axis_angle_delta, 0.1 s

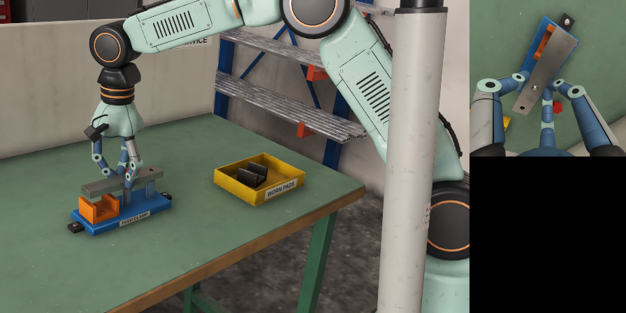R 468 290 79, -1 -1 -100, 100 6 -1, 17, tips 0 -39 146, 5 2 146, -5 2 146. Base. Camera -306 719 536, 66 -63 -42, -65 -75 11

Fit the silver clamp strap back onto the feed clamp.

position: 0.0 0.0 -0.6; rotation: 0.18 0.98 0.01 0.1; gripper: 3.4; thumb: 0.0 2.9 -1.1; index: -3.3 -1.8 -3.1; middle: 3.3 -1.8 -3.1
